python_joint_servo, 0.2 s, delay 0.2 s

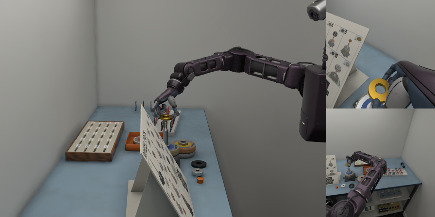R joints 101 37 -103 86 109 -40 28, 575 -26 1084, -20 42 -89, 91 43 0, 24, tips 13 14 91, 13 64 91, 5 38 52, -8 35 47, -18 35 43. Torso joints 705. Base. Camera 385 1322 1492, 14 -95 -26, -99 -15 2
arm.servo_j([1.764, 0.638, -1.806, 1.506, 1.898, -0.696, 0.482])
arm.gripper.move(0.024)
arm.move_thumb(0.013, 0.014, 0.091)
arm.move_index(0.013, 0.064, 0.091)
arm.move_middle(0.005, 0.038, 0.052)
arm.move_ring(-0.008, 0.035, 0.047)
arm.move_little(-0.018, 0.035, 0.043)
torso.move(0.705)
base.move(0.000, 0.000, 0.000)

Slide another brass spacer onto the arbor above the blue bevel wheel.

arm.servo_j([1.726, 0.630, -1.852, 1.503, 1.887, -0.624, 0.466])
arm.gripper.move(0.009)
arm.move_thumb(0.014, 0.023, 0.089)
arm.move_index(0.014, 0.055, 0.089)
arm.move_ring(-0.008, 0.035, 0.048)
torso.move(0.704)
